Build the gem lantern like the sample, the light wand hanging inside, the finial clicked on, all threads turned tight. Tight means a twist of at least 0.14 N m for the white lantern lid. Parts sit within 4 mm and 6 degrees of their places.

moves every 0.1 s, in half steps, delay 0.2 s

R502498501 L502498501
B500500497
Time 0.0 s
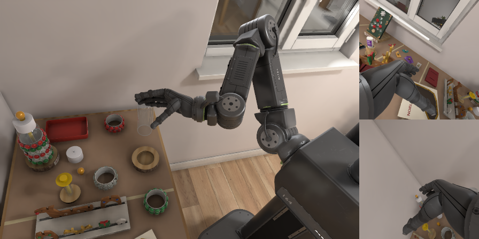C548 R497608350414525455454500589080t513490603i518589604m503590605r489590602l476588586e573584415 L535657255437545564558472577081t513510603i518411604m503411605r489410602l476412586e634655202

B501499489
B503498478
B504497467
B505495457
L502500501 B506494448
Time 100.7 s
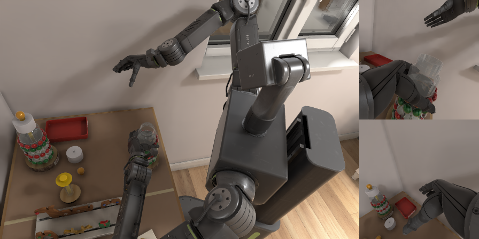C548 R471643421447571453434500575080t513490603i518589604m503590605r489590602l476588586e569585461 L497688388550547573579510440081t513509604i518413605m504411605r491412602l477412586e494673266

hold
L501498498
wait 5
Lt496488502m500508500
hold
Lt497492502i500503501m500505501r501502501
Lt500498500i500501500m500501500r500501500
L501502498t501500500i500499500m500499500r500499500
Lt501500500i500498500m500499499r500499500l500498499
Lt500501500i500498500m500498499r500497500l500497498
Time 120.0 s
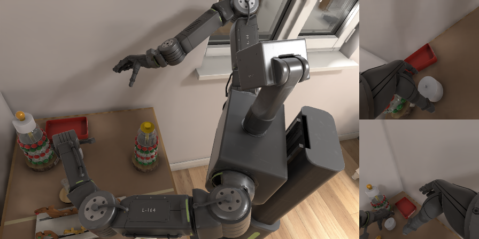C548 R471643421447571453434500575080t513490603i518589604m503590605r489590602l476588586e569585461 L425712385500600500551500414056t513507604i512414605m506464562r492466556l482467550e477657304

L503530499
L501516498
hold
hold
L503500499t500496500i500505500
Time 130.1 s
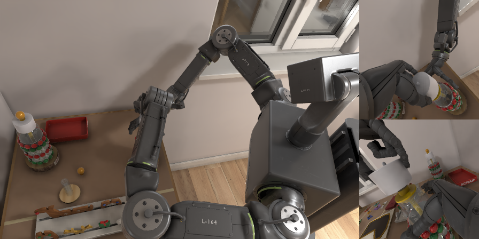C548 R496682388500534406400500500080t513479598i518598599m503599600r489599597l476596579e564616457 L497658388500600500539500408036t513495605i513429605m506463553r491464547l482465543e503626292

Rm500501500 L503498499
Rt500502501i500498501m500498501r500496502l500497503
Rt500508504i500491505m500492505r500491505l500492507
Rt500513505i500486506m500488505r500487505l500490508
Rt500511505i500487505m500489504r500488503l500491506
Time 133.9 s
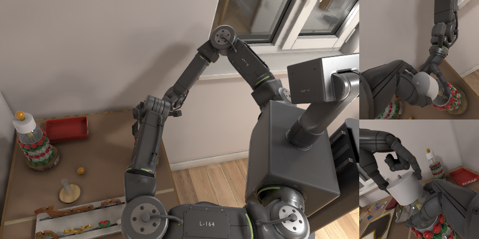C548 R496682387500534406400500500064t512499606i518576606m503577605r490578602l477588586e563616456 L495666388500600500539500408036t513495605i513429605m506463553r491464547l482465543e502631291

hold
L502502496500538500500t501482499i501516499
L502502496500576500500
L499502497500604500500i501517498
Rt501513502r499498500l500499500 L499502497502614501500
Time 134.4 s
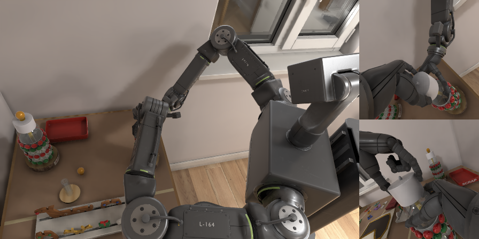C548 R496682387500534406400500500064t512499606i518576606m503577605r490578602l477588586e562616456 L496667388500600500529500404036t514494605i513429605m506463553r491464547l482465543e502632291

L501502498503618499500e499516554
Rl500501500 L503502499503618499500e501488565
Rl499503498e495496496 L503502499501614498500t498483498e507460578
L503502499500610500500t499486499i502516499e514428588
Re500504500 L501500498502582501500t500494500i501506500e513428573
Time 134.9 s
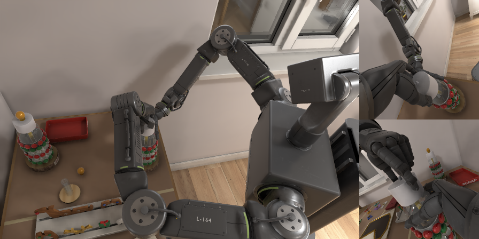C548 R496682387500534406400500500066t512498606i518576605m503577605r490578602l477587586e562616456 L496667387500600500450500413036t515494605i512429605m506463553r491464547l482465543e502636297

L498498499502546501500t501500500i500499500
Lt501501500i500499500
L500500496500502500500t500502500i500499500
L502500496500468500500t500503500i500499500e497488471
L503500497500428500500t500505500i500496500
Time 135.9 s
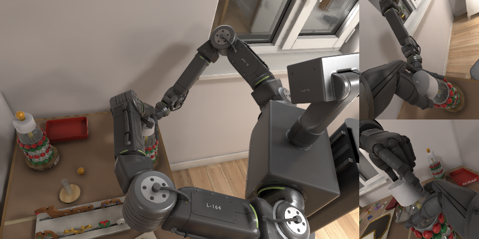C548 R496682387500534406400500500066t513498606i518576605m503577605r490578602l476589584e563616456 L495668387500600499456499410047t514501605i512420605m506464556r491466549l482466545e504618298

L506498500503376499500i501501500
L503496497503378499500r500500502l501500501e648324628
R503498499500500500500 L500496494502378501500i500499500r500500503l500500501e639376629
L497496492502376501500t500494500i500504500e593440599
L495498496501376503500t500490500i500505500e534494564
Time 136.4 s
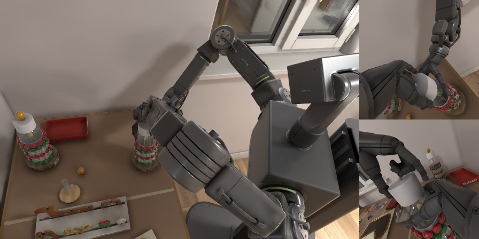C548 R496682387500534406400500500066t513498606i518576605m503577605r490578602l476589584e563616456 L496668388501600499551499414046t513501605i513421605m506464562r491466553l482467549e521585305

L496498498501404503500i500510500e494518534
L500496500501444503500t500497500i500503500e479522513
Lt501493500i500507500m500500498r500500498l501500498e478520500
L504498500499496502500t502486500i501513500m500500497e478518491
L504500500500528500500t502484499i501514499r500500497e447534455
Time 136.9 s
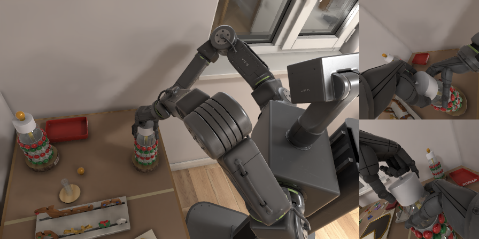C548 R496682387500534406400500500066t513498606i518576605m503577605r490578602l476589584e562616456 L495667387501600500594500465038t511495605i513427605m506464562r491466556l482467550e531579317

L503500499500570500500t503482499i501516499m500500497l501500498e410568409
L501500498500602500500t502482498m500500497r500500498e390602379
L498500495502618501500r500500498l501500498
Rt502514502i499489500 L498498495502622501500m500500497r500500498l500500498
L501498498502624501500i502517499r500500498
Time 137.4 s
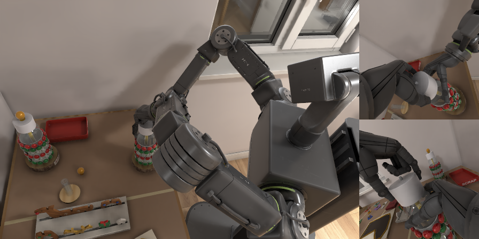C548 R496682387500534406400500500066t512498606i518576605m503577605r490578602l476589584e563616456 L496668388501600499573499432035t511493605i512428605m506464557r491466552l483467547e518589305

L503498499502626501500
L501498498502626501500m500500498r500499498l500499498
L499500497503628499500
L502500496503628499500e481596551
L503500497503628499500t499483499m500499499r500499498l500499499e494564578
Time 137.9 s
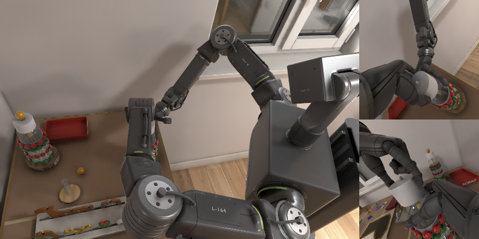C548 R496682387500534406400500500065t513498606i517576605m503577605r490578602l476589584e563616456 L495668388500600499493499400035t513493605i512428605m506464554r492466549l482467544e506612292

R503500497 L505498498502626501500t499485499i502515499e506526602
L504498500502598501500t500493500i501507500r500500499e512498591
L504498500502560501500t501500500i500499500m500501501r500501501l500501501
Rt500512501 Lt501501500
L502498496499506502500t500501500i500498500r500500501
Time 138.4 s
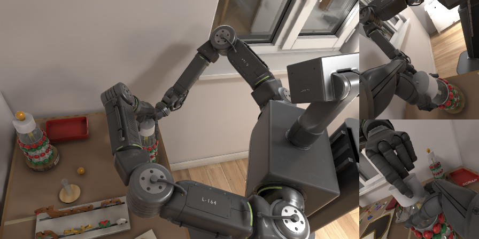C548 R496682387500534406400500500065t513498606i517576605m503577605r490578602l476589584e563616456 L495668388501600501421501439036t513494605i512427605m506463553r492465547l482466543e504625306

L502498496497472501500t500502500i500498500
L501498498497430501500t499504500i500496500e496474442
L501498498500396500500t499505500i500495500m500500504r500500502l500500502
L502498496502380501500m500500505l500500503e506434416
L502498494503376499500m500500505r500501505
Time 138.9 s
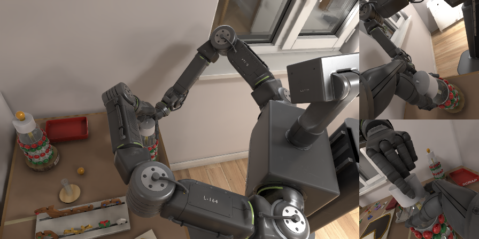C548 R496682387500534406400500500064t513499605i517575605m503577605r490578602l476589584e563616456 L495668388500600500426500433041t514497605i512424605m506464554r492466549l482467544e504623306

L503498497503376499500i501500500m500499505e540376471
L506498500503376499500r500500504l501500501
L506496500503376499500r500500502l501500501
L505496498503376499500l500500501
L500496496502378501500t500501500r500500501l500500503e678358662
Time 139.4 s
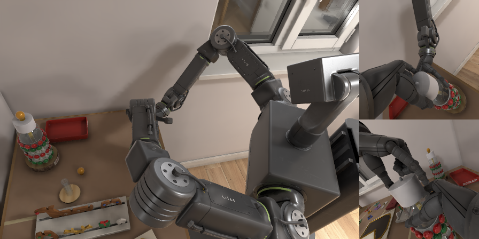C548 R496682386500534406400500500064t513499605i517575605m503576605r490577602l476589584e563616456 L496668388500600499515499401046t513501605i513421605m506463562r492466554l482467547e510601296

L497496492499376502500t500495500i500506500e649418642
L496496494499376502500t500490500i500510500e586474596
L497498497501400503500t500496500i500504500e527504550
L499498497501440503500t500490500i500510500m500500498r500500498l500500498e495512517
Lt502484499i501515499m500500497e483512499
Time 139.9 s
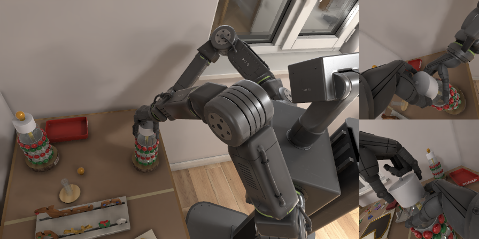C548 R496682387500534406400500500064t512499605i517575605m503576605r490577602l476589584e562616456 L496668387502600500586498449038t512496605i513427605m506463562r492466556l482467550e539575322

Lt502484499i501515499r500500497l501500498e480512492
L503500499500526500500t502483499i501516499m500500497l501500498e448520457
L503500499500566500500r500500498e401546405
L503500499502600501500i501516498m500500497r500500498l500500498e365584365
L500498496502616501500r500500498l500500498e364614357
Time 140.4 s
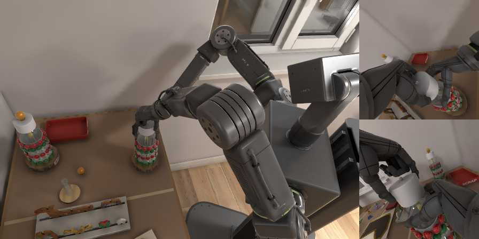C548 R496682387500534406400500500064t512499605i517575605m503576605r490577602l476589584e563616456 L496668387500600500593499462036t512495605i513429606m506463559r492466553l482467548e536577321

L498498495502622501500
L497498497502624501500m500500498r500500498l500500498
Rt501513502i500491500m500497500r499498500 L499500497502626501500
L499500497502626501500
L500500496503628499500t499483499m500500498r500499498l500499499
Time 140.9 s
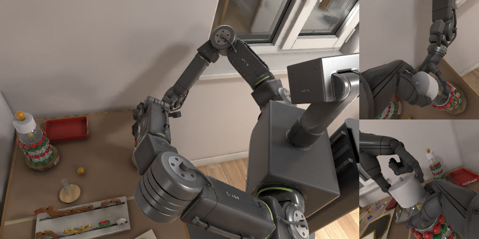C548 R496682387500534406400500500064t512498605i517575605m503576605r490577602l476589584e563616456 L496668388500600499529499404036t513495605i512429605m506463555r492466550l482467545e512597296

L502500496503628499500e476604547
L503500497503628499500e492566577
L505500498503628499500e505536599
L504498500502602501500t497485498i502517499m500499499r499499499l500499499e511508595
L504498500502562501500
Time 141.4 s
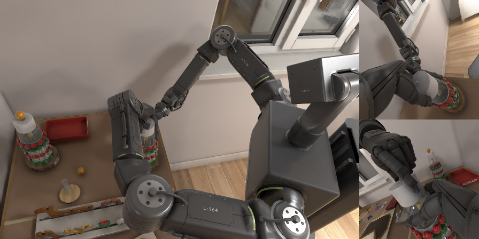C548 R496682386500534406400500500065t513499606i517576605m503577605r490577602l476589584e563616456 L495668387500600500450500414036t513493605i512428605m506463553r492466548l482466544e503623298

Rt499512501i500489500
L502496496499508502500
hold
Lt501485499i502518499r500499500
L503498499t500490500i501513500
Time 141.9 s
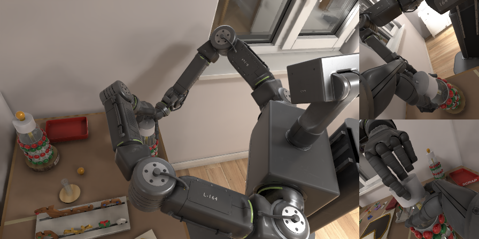C548 R496682387500534406400500500064t513500606i518576605m503577605r490577602l476589584e563616456 L495668388501600501417501444036t511493605i513428605m506462552r491465547l482465543e505624309

L503498499499502502500t500497500i500504500r500499500
Lt500501500i500499500r500501500
L502498496t500501500i500498500r500501500
L502498496500490500500t500502500i500498500
L502500496500454500500t500502500i500498500e494482461
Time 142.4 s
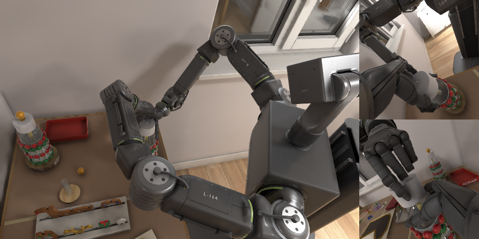C548 R496682387500534406400500500064t512499606i518575605m503577605r490577602l476589584e563616456 L496668388500600501416501445038t511494605i513427605m506462552r491464547l482465543e505624310

L502500496500416500500t500506500i500495500m500501502r500500501l500500501
L502500496500390500500m500501505r500500503l500501503
L502498496500378500500t501504500r500499504l501503504e512428425
L503498497503376499500m500500505r500501505l500501503
L504496500503374499500t501498500i499503500m500500506r500501506l501501505e553360492
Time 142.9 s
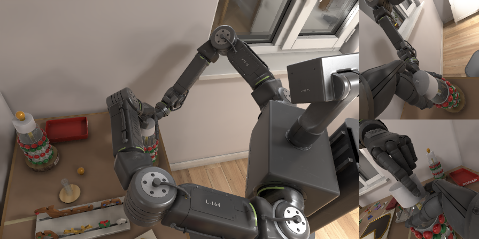C548 R496682387500534406400500500064t512499605i518575605m503577605r490577602l476589584e563616456 L495668387499600499450499413046t511501605i513421605m506463555r492465549l481465544e504619300

L506498500503376499500t501492500i500509500
L504496500503384499500t501499500i500502500e626318599
L500496496503420499500t500493500i500507500m499500500r500500499l500500499
Lt501487500i501511500m500500497r500500497l500500498
Lt501482499i501516499e516488513
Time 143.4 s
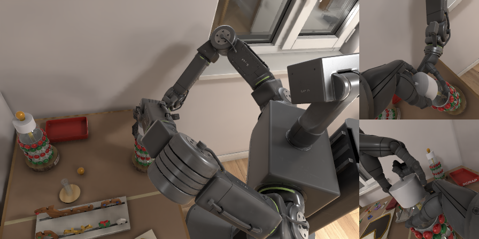C548 R496682386500534406400500500064t512499605i518575605m503577605r490577602l476589584e563616456 L496668388500600499529499404041t512498605i513426606m506463562r492466555l482467550e517590301

L500500496500506500500i501514499m500500497r500500498l501500498e476524479
L503500499500546500500t501483499i501516499m500500497r500500498e418592427
L503498499499584502500r500500498l501499498
L498498495502610501500m500500497r500500498l500500498
L495498491503620499500i501516498r500500498l500500498
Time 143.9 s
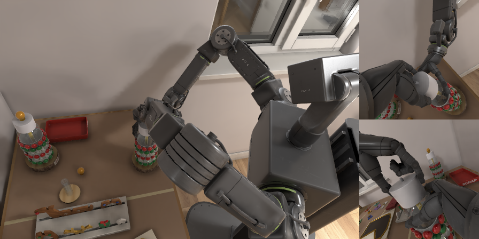C548 R496682387500534406400500500064t511499605i517575605m503576605r490577602l476589584e563616456 L496668388500600499532499405037t512495605i513429606m505463558r492466552l483467547e520586304

L499500493503626499500e452644513
L502500496503628499500m500500498r500500498l500499498
L503500499503628499500e495564586
L504498500503618499500t499489499i501512499l500500499
L504498500502582501500t500497500i501504500m500500501r500500501l500501501
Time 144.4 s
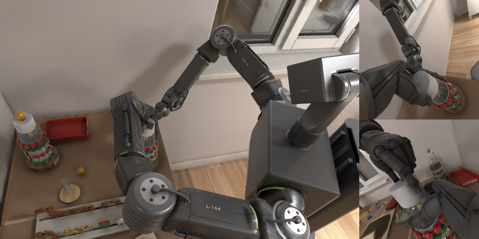C548 R496682386500534406400500500064t512499605i518575605m503576605r490577602l476589584e563616456 L495668387500600499448500414036t514493605i512427605m505463554r492466549l482466544e504619297

L504498500500544500500t500501500i500501500e510504545
L503498497499516502500t500502500i500499500
L502498496499494502500t500503500i500499500
L502498496499456502500i500498500
L501498498499416502500t499505500i500495500m500500502r500500501l500500501e495468429
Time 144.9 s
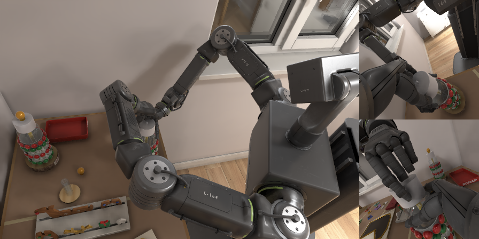C548 R496682387500534406400500500064t512499605i518575605m503576606r490577602l476589584e563616456 L496668388501600500416501446039t514495605i512425605m505463555r492466550l482467545e505623310

L501498498500390500500t499504500i501495501m500501504r500500503l500500502
L502498496501378498500m500500505l500500503e513422425
L503498497503374499500i501500500m500500505r500500503
L504498500503374499500t499498500i500503500m500500504r500500504l501500503e555358492
L504496500502378501500t500492500i500508500r500500503e584338539
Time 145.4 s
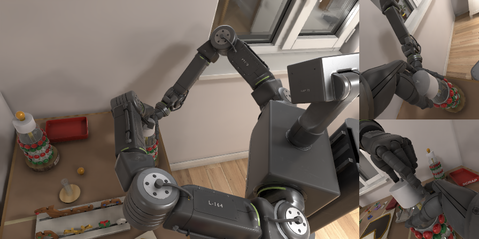C548 R496682386500534406400500500064t512499605i518575605m503576606r490577602l476589584e563616456 L495668387500600499466499406047t513500605i513419606m505464559r492466552l482467547e505615298

L503496499502386501500t500499500i500501500
L502496496504420502500t500495500i500506500m500500499r500500499e595384578
L500496496t501489500i500510500m500500497r500500497l500500498
Lt501483500i501516500
L500500496500504500500m500500497e479520483
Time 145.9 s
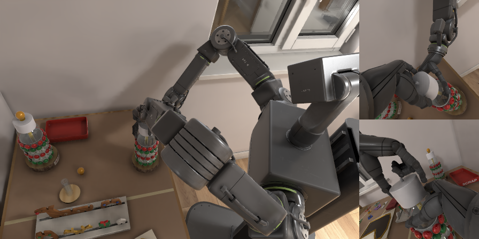C548 R496682387500534406400500500064t512499605i518575605m503576605r490577602l476589584e563616456 L496668388500600500541500409039t512497605i513426606m505464562r492466555l482467549e522585305

L503500499498540499500t502483499i501515499m500500497r500500498l501500498e422590433
L503500499500580500500r500500498
L498500495500608500500m500500497r500500498l501500498
L495498491503622499500r500500498l500500498e424670464
Rt502513502r499498501 L499498493503626499500e453638515
